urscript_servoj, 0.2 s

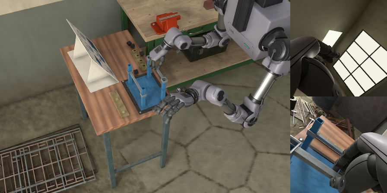R joints -20 9 132 5 -73 6, 365 -293 187, 3 1 -100, 100 0 3, 6, tips 15 36 124, 21 57 126, 5 57 125, -11 40 61, -26 32 60. L joints 20 9 124 158 47 -167, 627 257 530, 83 35 -43, -44 -4 -90, 96, tips 15 12 123, 26 -105 124, 5 -106 125, -16 -106 122, -40 -102 103. Torso joints 597. Base. Camera 1026 931 1569, -28 -58 -76, -90 43 1
servoj([-0.3519, 0.1536, 2.3021, 0.0899, -1.2658, 0.1069]) # right
rq_move(239) # right
set_thumb([0.015, 0.036, 0.124]) # right
set_index([0.021, 0.057, 0.126]) # right
set_middle([0.005, 0.057, 0.125]) # right
set_ring([-0.011, 0.040, 0.061]) # right
set_little([-0.026, 0.032, 0.060]) # right
servoj([0.3555, 0.1563, 2.1687, 2.7587, 0.8285, -2.9071]) # left
rq_move(0) # left
set_thumb([0.015, 0.012, 0.123]) # left
set_index([0.026, -0.105, 0.124]) # left
set_middle([0.005, -0.106, 0.125]) # left
set_ring([-0.016, -0.106, 0.122]) # left
set_little([-0.040, -0.102, 0.103]) # left
set_torso([0.597])
set_base([0.000, 0.000, 0.0000])

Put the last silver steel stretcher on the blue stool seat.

servoj([-0.3568, 0.1502, 2.2869, 0.0888, -1.2448, 0.1034]) # right
rq_move(255) # right
set_thumb([0.019, 0.067, 0.109]) # right
set_index([0.019, 0.038, 0.118]) # right
set_middle([0.005, 0.042, 0.117]) # right
set_base([0.000, 0.000, -0.0001])
